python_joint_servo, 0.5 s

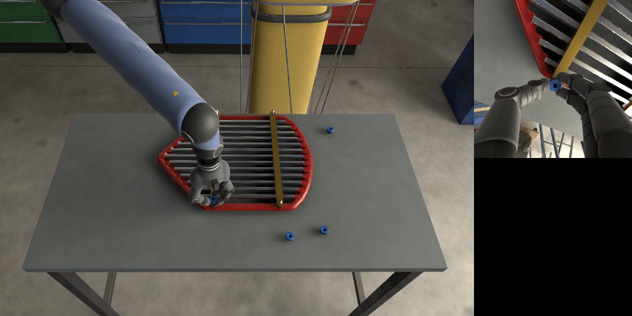R joints 76 46 -101 98 -70 -13 26, 722 -300 922, 1 0 -100, -41 91 -1, 10, tips 0 -16 176, 15 16 177, -15 16 177. Torso joints 930. Base. Camera 1266 -232 1881, -59 1 -81, -1 100 1
arm.servo_j([1.333, 0.804, -1.765, 1.713, -1.229, -0.229, 0.462])
arm.gripper.move(0.010)
arm.move_thumb(0.000, -0.016, 0.176)
arm.move_index(0.015, 0.016, 0.177)
arm.move_middle(-0.015, 0.016, 0.177)
torso.move(0.930)
base.move(0.000, 0.000, 0.000)

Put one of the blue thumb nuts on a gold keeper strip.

arm.servo_j([1.258, 0.815, -1.652, 1.711, -1.291, -0.262, 1.409])
arm.gripper.move(0.000)
arm.move_thumb(0.000, 0.010, 0.163)
arm.move_index(0.015, -0.005, 0.167)
arm.move_middle(-0.015, -0.004, 0.168)
